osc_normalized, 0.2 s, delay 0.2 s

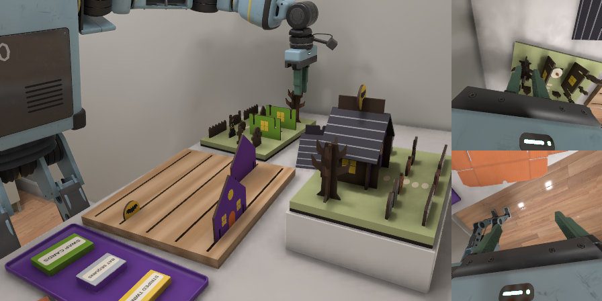R 310 -507 1057, 0 0 -100, 0 -100 0, 110. L 406 655 922, 0 0 -100, 10 -100 0, 23. Base. Camera 1026 -334 1235, -63 67 -40, 74 67 -5

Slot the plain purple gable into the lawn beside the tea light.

[0.000, 0.000, 0.000, 0.000, 0.000, 0.000, -1.00, 0.073, -0.273, 0.114, 0.001, -0.003, -0.269, 0.51, 0.000, 0.000, 0.000]
